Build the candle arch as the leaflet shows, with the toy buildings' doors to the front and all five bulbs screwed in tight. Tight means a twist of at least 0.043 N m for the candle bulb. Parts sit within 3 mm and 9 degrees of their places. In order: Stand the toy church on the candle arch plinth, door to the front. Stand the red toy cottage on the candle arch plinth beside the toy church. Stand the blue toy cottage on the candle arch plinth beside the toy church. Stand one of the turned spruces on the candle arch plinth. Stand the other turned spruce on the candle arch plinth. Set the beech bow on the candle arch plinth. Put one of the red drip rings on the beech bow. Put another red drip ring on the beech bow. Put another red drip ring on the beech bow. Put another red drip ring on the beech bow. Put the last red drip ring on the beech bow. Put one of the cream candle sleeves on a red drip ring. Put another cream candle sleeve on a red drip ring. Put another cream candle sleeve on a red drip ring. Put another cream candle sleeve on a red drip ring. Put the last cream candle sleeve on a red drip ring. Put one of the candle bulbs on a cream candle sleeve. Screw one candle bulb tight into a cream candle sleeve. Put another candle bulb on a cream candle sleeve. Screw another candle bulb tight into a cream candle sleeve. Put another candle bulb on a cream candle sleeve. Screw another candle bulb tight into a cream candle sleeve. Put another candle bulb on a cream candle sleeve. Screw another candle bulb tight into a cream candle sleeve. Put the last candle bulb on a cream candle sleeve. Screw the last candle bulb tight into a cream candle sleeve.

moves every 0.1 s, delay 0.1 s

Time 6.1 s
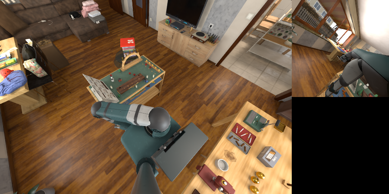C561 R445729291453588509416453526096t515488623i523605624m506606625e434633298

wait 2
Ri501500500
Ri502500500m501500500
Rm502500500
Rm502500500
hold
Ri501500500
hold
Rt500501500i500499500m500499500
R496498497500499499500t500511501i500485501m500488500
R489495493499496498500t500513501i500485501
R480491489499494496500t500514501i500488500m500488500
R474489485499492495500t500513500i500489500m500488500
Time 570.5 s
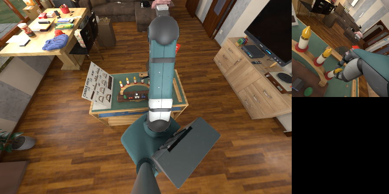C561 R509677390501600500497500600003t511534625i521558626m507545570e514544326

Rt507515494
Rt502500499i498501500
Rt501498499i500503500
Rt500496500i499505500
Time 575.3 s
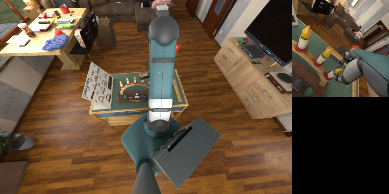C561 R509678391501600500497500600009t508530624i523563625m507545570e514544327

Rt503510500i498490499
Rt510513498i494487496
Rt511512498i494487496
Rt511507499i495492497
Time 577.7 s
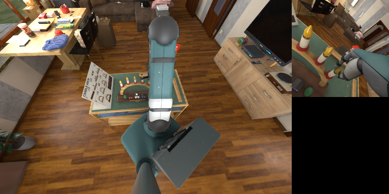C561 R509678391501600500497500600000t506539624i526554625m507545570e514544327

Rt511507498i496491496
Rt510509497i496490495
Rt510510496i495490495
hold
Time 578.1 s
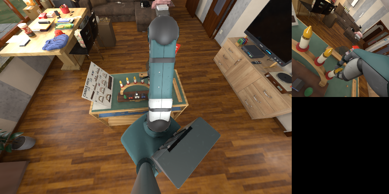C561 R509678391501600500497500600000t510536625i524556626m507545570e514544327

Rt509513495i496488495
hold
hold
Rt500499499i498502500
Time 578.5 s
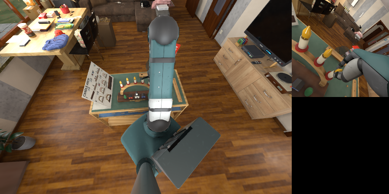C561 R509678391501600500497500600003t516533625i517558626m507545570e514544327

Rt499496499i498505500
Rt498495500i499505500
Rt495497500i503503500
R500501500t490500500i508500500
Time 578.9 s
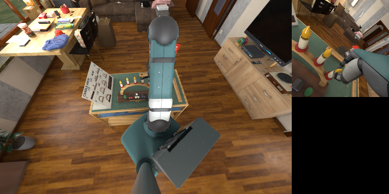C561 R509678391501600500497500600009t517530624i515562626m507545570e514544327

Rt487505500i511496500
Rt489507500i510494500
Rt496508499i504493499
Rt505511499i497490498
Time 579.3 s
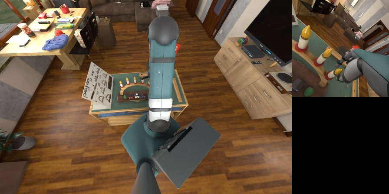C561 R509678391501600500497500600005t503532624i527560626m507545570e514544327

Rt511513498i494487496
Rt512508499i495490497
Rt511507499i496491497
Rt511507498i496491496
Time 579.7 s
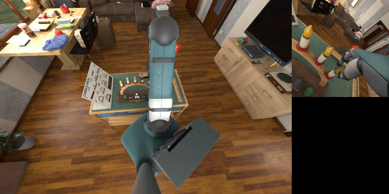C561 R509678391501600500497500600000t506539624i525554625m507545570e514544327

Ri496490495
Rt510510496i495490495
Rt510511496
Rt510512495i495489495
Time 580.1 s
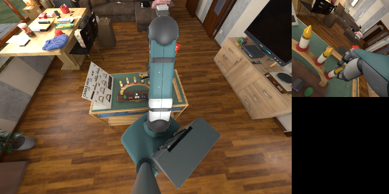C561 R509678391501600500497500600000t509535624i523556625m507545570e514544327

Rt509514495
hold
Rt501500499i499501500
Rt499497499i499504500
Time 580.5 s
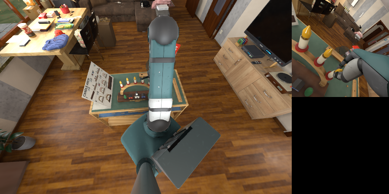C561 R509678391501600500497500600004t517533624i516558625m507545570e514544327

Rt499496500i499505500
Rt497497500i501504500
Rt493499500i507501500
Rt488503500i511497500
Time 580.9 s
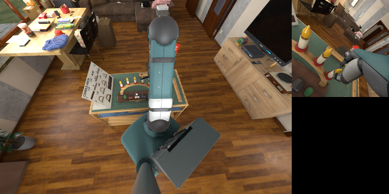C561 R509678391501600500497500600010t516529624i516563626m507545570e514544327

Rt488506500i511494500
Rt493507500i506493500
Rt502509499i500491498
Rt509512498i495488496
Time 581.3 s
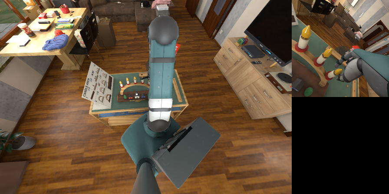C561 R509678391501600500497500600003t503534624i528558626m507545570e514544327

Rt511513497i493487495
Rt510507499i495492497
Rt510506499
Ri497492497
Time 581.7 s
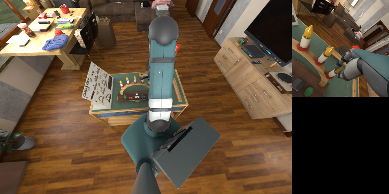C561 R509678391501600500497500600000t506539624i525554625m507545570e514544327

Rt510508498
Ri496491496
hold
Rt509510497
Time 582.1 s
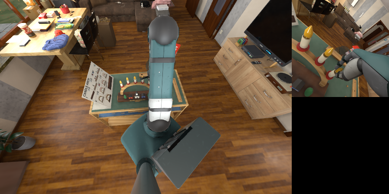C561 R509678391501600500497500600000t510537625i523555625m507545570e514544327

Rt508511496
Rt508511496i498490496
Rt501509496i499492496
Rt496501499i500500499
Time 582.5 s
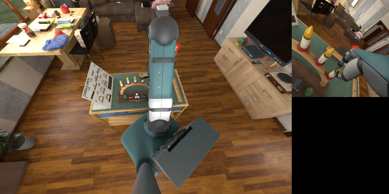C561 R509678391501600500497500600000t514536624i521556625m507545570e514544327

Rt492492500i502509501
R501500500
Rt498492501i499508502
Rt503495500i496506501
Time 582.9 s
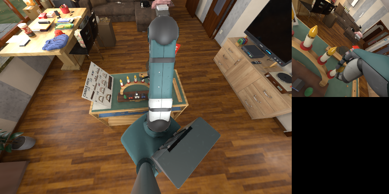C561 R509678391501600500497500600004t509533623i522558624m507545570e514544327

Rt506497500i495504500
Rt499500500i501500500
Rt500500501i499502501m500499502
Rt503500501i497503501m499499504
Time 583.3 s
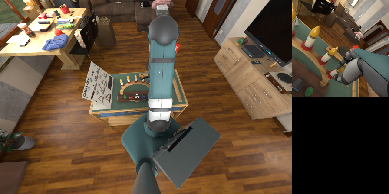C561 R509678390501600500497500600010t512529624i519561625m507545570e514544327

Rm499499504
Ri497504500
Rt501496500i497508500
Rt500491500i496516500
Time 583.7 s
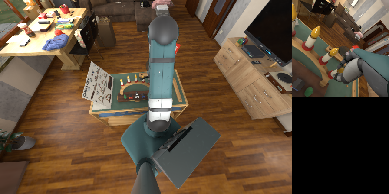C561 R509678391501600500497500600009t515529625i517562625m506544574e514544327

Rt500491500i496517500
Ri498509500
Ri501499500
Ri502496500
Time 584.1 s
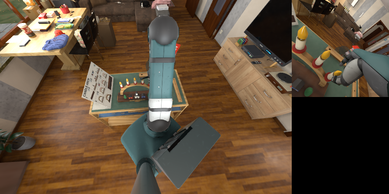C561 R509678391501600500497500600027t515520625i513579625m506544574e514544327

Ri501496500
hold
hold
Ri500499500
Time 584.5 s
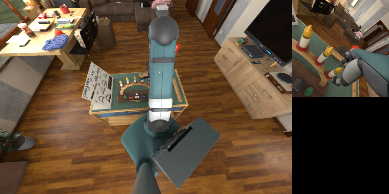C561 R509678391501600500497500600026t515519625i515575625m506544574e514544327

hold
hold
hold
hold
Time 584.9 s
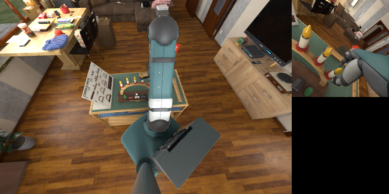C561 R509678391501600500497500600026t515519625i515575625m506544574e514544327

R501500499t500506500i500495500
R501500498
R501500498i500495500
Rt500505500i500495500
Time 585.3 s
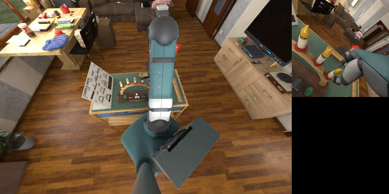C561 R509678390501600500497500600020t515523625i515572625m506544574e514544327

Ri500495500
Rt500503499i500498499
Rt500501500i500499500
Rt500505500i500496500
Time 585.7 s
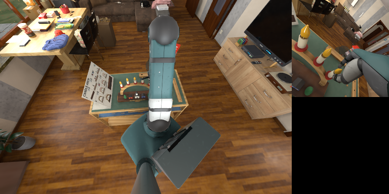C561 R509678390501600500497500600013t515527625i515567625m506544574e514544327

Rt500504500i500497500
Rt500505500i500496500
Rt500505500i500496500
Ri500501500
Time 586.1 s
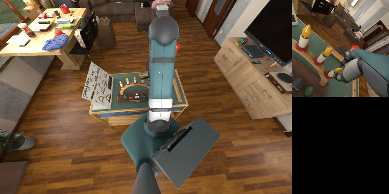C561 R509678390501600500497500600007t515532624i516564625m506544574e514544327

Rt500501500i500499500
Rt500504498i500494498
Rt500508497i501489497m500500497
Rt501512496i502487496
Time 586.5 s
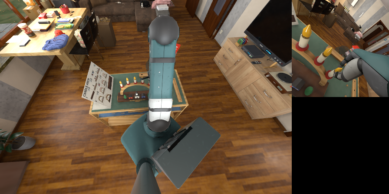C561 R509678390501600500497500600005t515534625i515563625m506544574e514544327

Ri502489497m500500497
Rm500500497
Rm500500497
Rm500500497
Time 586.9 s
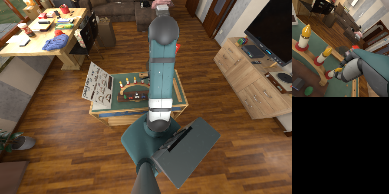C561 R509678390501600500497500600003t516534624i516561625m506544570e514544327

hold
Rm500500497
hold
Rm500500497
hold
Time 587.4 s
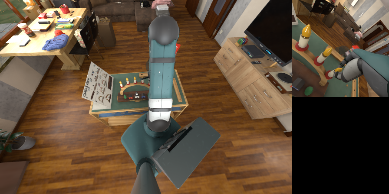C561 R509678390501600500497500600003t516534624i516562625m506544565e514544327

Rm500501498
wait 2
Rt501510497i501490497m500500501
Rt500498500i500502500m500499502
Rt500495500i501505500m500499503
Rt495496500i504504500m500500503
Rt491500500i509500500m500500503
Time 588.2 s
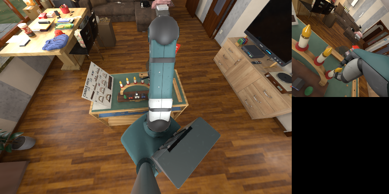C561 R509678390501600500497500600008t515531624i517565625m506544566e514544327

Rt488504500i511496500
Rt490506500i509494500m500500502
Rt498508499i503493499
Rt506511499i497490498
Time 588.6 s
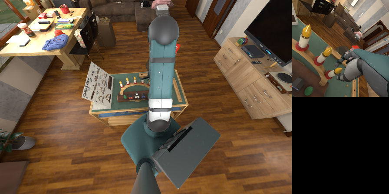C561 R509678390501600500497500600003t502535624i529561625m506544569e514544327

Rt510513498i493487496m500500501
Rt511508499i495491497
Ri496492497
Rt511507498i496492497
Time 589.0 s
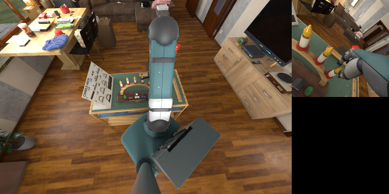C561 R509678390501600500497500600000t506540624i525557625m506544570e514544327

Rt512508497
Rt512509497i496491496m500500501
Rt512511496i495490496
Rt512512496
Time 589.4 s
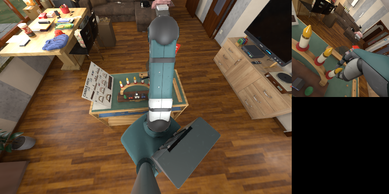C561 R509678390501600500497500600000t507537624i522558625m506544570e514544327

Rt512513496i496489496
Rt513514495i498489496
Rt510513496i500490496
Rt509507498i499497498
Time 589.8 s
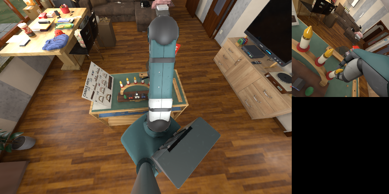C561 R509678390501600500497500600001t511535624i517558625m506544571e514544327

Rt504497500i499505500
Rt501493500i498508501
hold
hold
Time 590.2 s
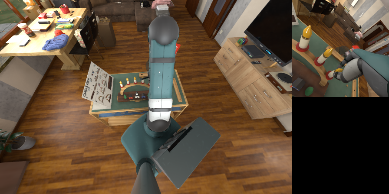C561 R509678390501600500497500600008t517532624i515564625m506544571e514544327

Rt499499500i500501500
Ri501501500
Ri500499500
Rt499499500m500500502
hold
R500499500t499495500i500504500m500500502
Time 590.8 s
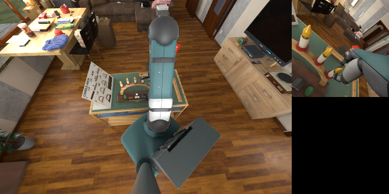C561 R509678390501600500497500600010t516529624i515565625m506544572e514544327

R500489500t500483500i500516500m500500502
R500477500t500481500i500518500
R500470499t500486500m500499501
R500469497i500506500
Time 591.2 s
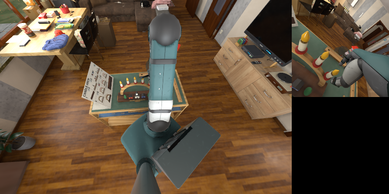C561 R509672390501600500497500600035t515513624i515581625m506544574e514542323

R500469492500501501500
R501468484
R502466475
R502465470499501500500
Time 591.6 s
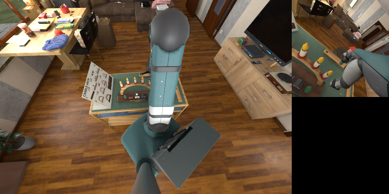C561 R510659385500600501498499600040t515509624i515584626m506543574e514535309

R501468471
R501474474
R501480480500501500500
R501485486
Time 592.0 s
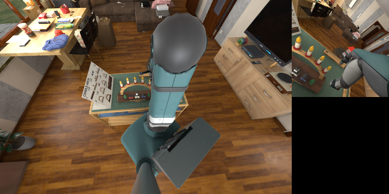C561 R510647374500600500499500600040t515509624i515584626m506543574e514529288

R501491492
R500497497499500500500
hold
hold
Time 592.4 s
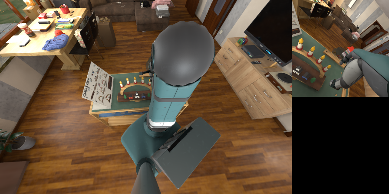C561 R510643371500600500500500600040t515509624i515584626m506543574e514529279

hold
hold
hold
hold
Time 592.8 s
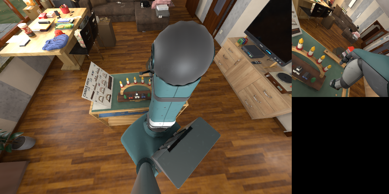C561 R510644371500600500500500600040t515509624i515584626m506543574e514529280

hold
hold
hold
hold
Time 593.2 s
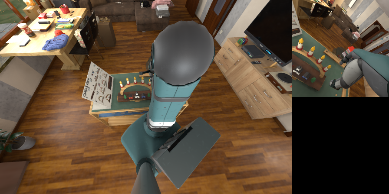C561 R510644371500600500500500600040t515509624i515584626m506543574e514529280

done
